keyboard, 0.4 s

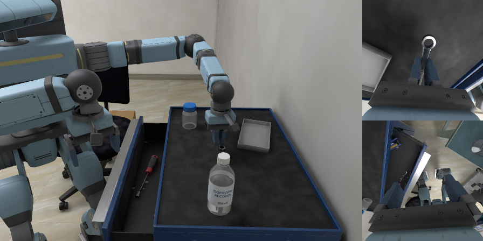R -212 399 566, 0 100 0, -82 0 -57, 94. L 134 524 827, -1 100 -4, -99 -2 -13, 13. Camera 742, 0 48 88, 100 0 0

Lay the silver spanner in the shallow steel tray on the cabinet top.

L> d84 f2 w48 e14 x13
